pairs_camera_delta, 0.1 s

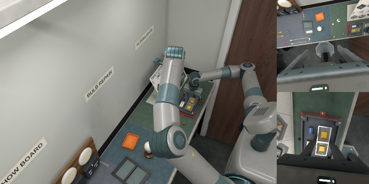R 402 86 1722, 6 71 70, 87 31 -38, 62. L 156 41 1054, 6 71 70, 49 -63 60, 128. Base. Camera 1329, -6 -71 -71

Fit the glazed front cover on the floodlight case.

R: position x=-7 y=-29 z=-36 rotation rx=-0.2 ry=-1.2 rz=-1.3 | L: position x=+0 y=+0 z=+0 rotation rx=+0.1 ry=+0.0 rz=+0.0 | base forward=+0 left=+0 turn_left=+0.0
